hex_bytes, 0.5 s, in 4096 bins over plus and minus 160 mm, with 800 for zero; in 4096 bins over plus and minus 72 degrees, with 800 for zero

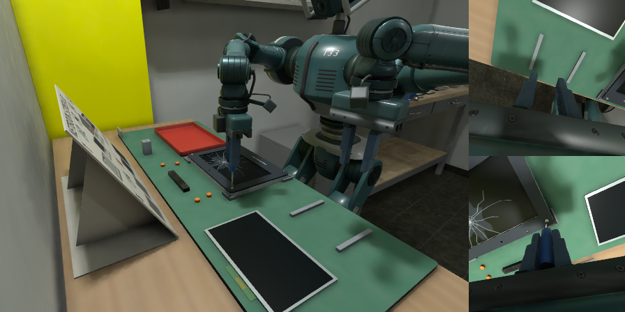R 1 280 599, 0 100 0, 35 0 -94, 17. L 229 211 454, 0 100 0, -65 0 76, 30. Base. Camera 392, 1 41 91, 100 -2 0

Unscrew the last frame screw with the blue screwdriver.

80080387D7FF7FCBA1FFF800800800800800800BA7800800800
